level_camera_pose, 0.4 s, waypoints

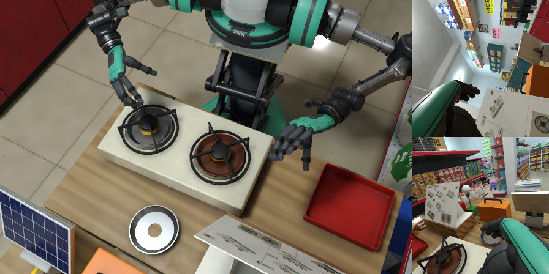R -196 858 671, 73 63 -28, -26 -12 -96, 96, tips 15 -12 123, 21 106 124, 4 106 125, -13 107 122, -28 104 102. L 174 828 416, -34 47 -82, 78 63 4, 96, tips 15 12 123, 21 -106 124, 4 -106 125, -13 -107 122, -28 -104 102. Base. Camera 1150, -3 86 51, 100 3 0
R451714418573563472474488404096t500500500i500500500m500500500r500500500l500500500 L544707354466547418578563504096t500500500i500500500m500500500r500500500l500500500 B500500500

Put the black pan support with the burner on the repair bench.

L540728361456577453571562534096
